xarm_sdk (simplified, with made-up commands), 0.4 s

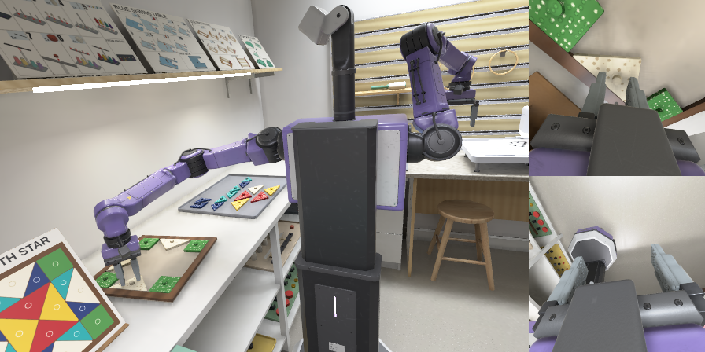R 474 -346 323, 0 0 -100, 0 -100 0, 94. L -346 572 41, 0 0 -100, 74 -67 0, 32. Base. Camera -834 -142 564, 86 41 -32, 40 -91 -11
right.set_servo_cartesian([474.2, -345.6, 322.9, 180.0, 0.0, 0.0])
right.set_gripper_position(850)
left.set_servo_cartesian([-346.1, 572.3, 41.3, -179.9, 0.0, 48.0])
left.set_gripper_position(287)
base.move(0.0, 0.0, 0.0)

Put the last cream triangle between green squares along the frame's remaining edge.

right.set_servo_cartesian([474.2, -345.7, 322.8, 180.0, 0.0, 0.1])
left.set_servo_cartesian([-263.8, 567.7, 69.8, -179.8, 0.0, 48.8])
base.move(-0.1, 0.0, 0.0)
